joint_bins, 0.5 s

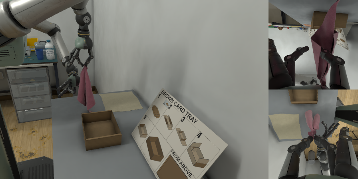R joints 120 18 -105 121 -70 23 15, 397 -31 314, -3 1 -100, -100 3 3, 1, tips 0 -9 146, 23 83 143, 0 9 149, -23 78 145. L joints 59 51 -116 113 9 22 -48, 353 -23 142, -1 -98 -20, 100 -1 4, 24, tips 0 21 145, 23 -102 129, 0 -20 147, -23 -103 129. Torso joints 795. Base. Camera 228 -1029 670, 39 80 -45, 91 -40 8

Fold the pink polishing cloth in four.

128 128 128 128 128 128 128 0 128 128 128 128 128 128 128 128 128 128 128 128 128 128 128 128 128 128 128 32 128 124 128 128 128 128 128 132 128 128 128 128 128 128 128 128
